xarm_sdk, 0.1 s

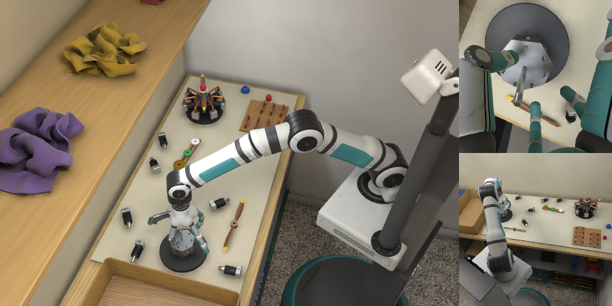R 509 491 112, 0 1 -100, 18 -98 -1, 80, tips 0 -48 147, 113 -37 129, 28 38 147, -28 38 147, -113 -37 129. Base. Camera -181 1075 1487, 43 -52 -74, -77 -64 0
arm.set_servo_cartesian([509.2, 490.8, 112.4, -179.6, 0.0, 10.3])
arm.set_gripper_position(428)
arm.move_thumb(0.0, -48.2, 146.8)
arm.move_index(112.8, -36.5, 129.2)
arm.move_middle(28.1, 38.4, 146.7)
arm.move_ring(-28.1, 38.4, 146.8)
arm.move_little(-113.2, -37.0, 128.7)
base.move(0.0, 0.0, 0.0)

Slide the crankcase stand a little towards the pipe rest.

arm.set_servo_cartesian([499.7, 510.5, 148.3, -179.8, -0.1, 10.3])
arm.set_gripper_position(522)
arm.move_thumb(0.0, -56.6, 146.6)
arm.move_index(112.2, -36.4, 129.4)
arm.move_middle(33.1, 46.3, 146.7)
arm.move_ring(-33.1, 46.2, 146.8)
arm.move_little(-113.3, -37.1, 129.0)
